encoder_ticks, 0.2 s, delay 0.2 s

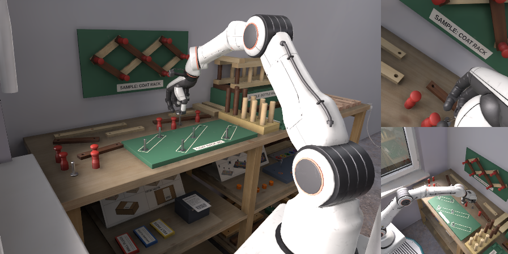R joints 28 40 69 0 41 -27, 775 -328 70, 0 1 -100, 95 -31 -1, 10, tips 24 44 154, 25 90 157, 9 62 105, -14 57 93, -30 55 84. Torso joints 371. Base. Camera -38 579 444, 59 -74 -34, -77 -63 3
2367,2501,2834,2050,2514,1739,10,24,44,154,25,90,157,9,62,105,-14,57,93,-30,55,84,371,0,0,2048

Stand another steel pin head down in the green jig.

2393,2598,2696,2000,2554,1779,11,24,43,154,25,89,157,9,62,106,-14,57,93,-30,56,85,371,0,0,2048
